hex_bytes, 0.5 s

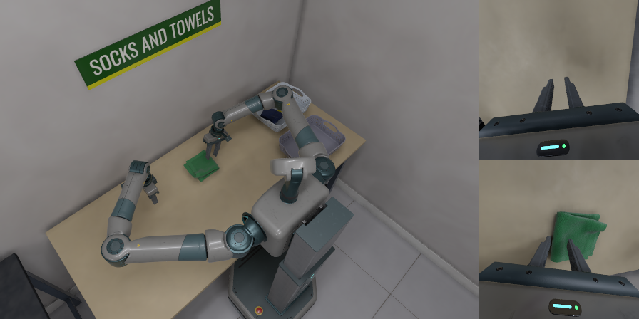R -141 1427 1036, -21 97 -16, -77 -26 -58, 42. L -401 1346 713, 0 100 0, -65 0 76, 28. Base. Camera 1487, 1 82 58, 100 -1 0

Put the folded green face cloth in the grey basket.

8027FC96780A80B81EC98800800800800800800C70800800800
